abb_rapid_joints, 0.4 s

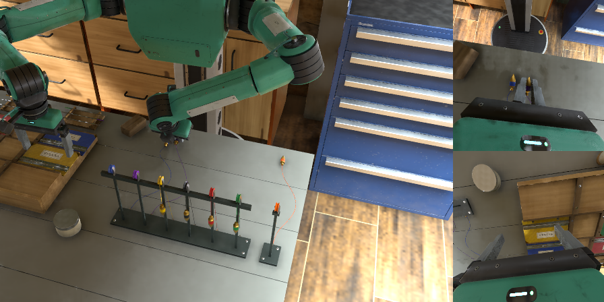R joints 93 33 -84 83 -88 98 -130, 668 -184 139, 0 0 -100, 0 -100 0, 110. L joints 104 27 -116 105 -54 79 61, 442 91 37, -49 1 -87, 7 100 -3, 12. Torso joints 516. Camera 1404 437 957, -71 -14 -69, -22 98 2
T_ROB_R: MoveAbsJ [93.1,33.3,-83.8,83.4,-88.4,98.1,-129.6], vmax, fine, tool0;
T_ROB_R: g_MoveTo 110.0;
T_ROB_L: MoveAbsJ [103.6,27.0,-115.6,105.2,-54.2,79.2,61.3], vmax, fine, tool0;
T_ROB_L: g_MoveTo 11.6;
Set_torso [516.4];

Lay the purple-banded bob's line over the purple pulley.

T_ROB_L: MoveAbsJ [107.2,31.6,-106.4,106.0,-55.7,88.2,34.8], vmax, fine, tool0;
T_ROB_L: g_MoveTo 0.0;
